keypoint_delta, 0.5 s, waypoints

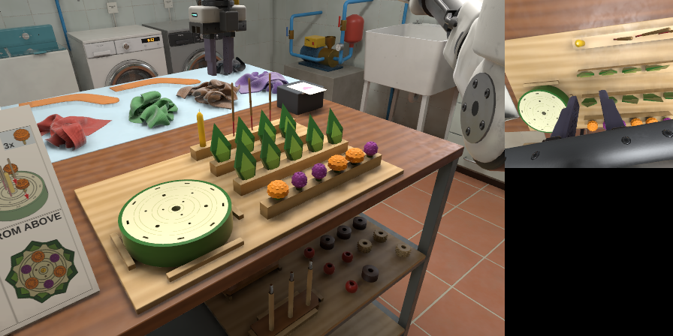R -75 186 760, -4 100 -4, 74 6 67, 32. Base. Camera 1273, -2 50 87, 100 3 0

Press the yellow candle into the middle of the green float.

R435580543503503514511498505 B500500500
